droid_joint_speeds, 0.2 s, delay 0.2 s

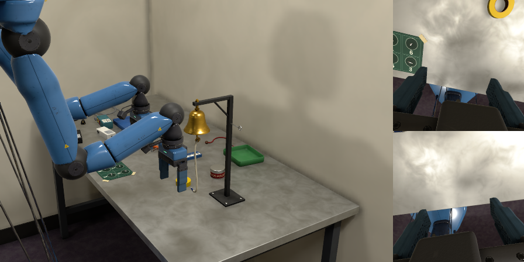R joints 8 7 107 0 -114 -8, 458 -274 182, 0 0 -100, 0 -100 0, 94. L joints -19 21 88 0 -108 19, 526 54 183, 0 0 -100, 0 -100 0, 94. Torso joints 803. Base. Camera -236 -1402 878, 53 76 -37, 82 -57 1

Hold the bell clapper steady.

[0.05, -0.01, 0.01, 0.02, 0.00, -0.04, 0.00, -0.04, 0.00, 0.00, -0.02, -0.01, 0.03, 0.00, 0.000, 0.122, 0.204, -0.51]
